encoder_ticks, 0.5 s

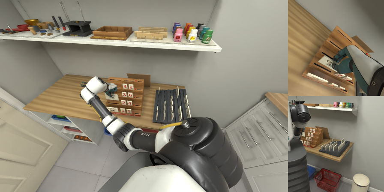R joints 37 -10 77 -41 -90 49, 587 -244 171, 2 -4 -100, 59 -80 5, 1, tips 15 39 125, 24 55 126, 6 55 126, -10 43 56, -22 42 51. Torso joints 441. Base. Head -45 46. Camera 51 -59 686, 49 -49 -72, -70 -71 0
2471,1933,2928,1579,1026,2602,1,15,39,125,24,55,126,6,55,126,-10,43,56,-22,42,51,441,0,0,2048,1539,2568

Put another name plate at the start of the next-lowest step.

2443,1935,2887,1587,1095,2633,0,17,51,120,23,49,124,6,49,123,-10,43,56,-22,42,50,441,0,0,2048,1540,2569
